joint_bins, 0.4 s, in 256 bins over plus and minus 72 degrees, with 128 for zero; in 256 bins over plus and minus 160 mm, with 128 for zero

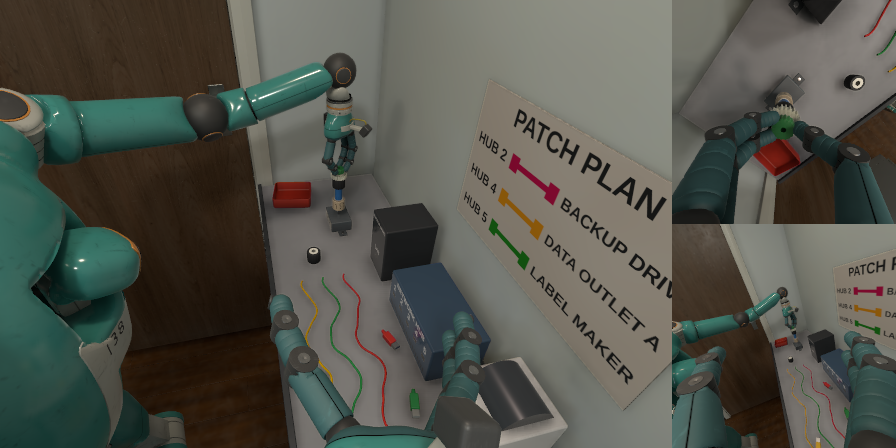R joints 25 46 31 114 -60 79 -112, 404 -260 1165, 32 94 -7, 91 -33 -25, 126, tips 0 -75 146, 12 74 147, -12 74 147. L joints 76 41 -22 48 49 -106 40, 620 354 939, 0 0 -100, -84 -54 -1, 14, tips 0 18 144, 12 -13 145, -12 -15 146. Torso joints 470. Base. Camera 309 -419 1411, 29 73 -62, 93 -36 0

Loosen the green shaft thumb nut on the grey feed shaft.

128 128 128 128 128 128 128 255 128 128 128 128 128 128 128 128 128 127 123 141 128 115 124 207 1 128 128 128 128 128 128 128 128 128 128 128 128 128
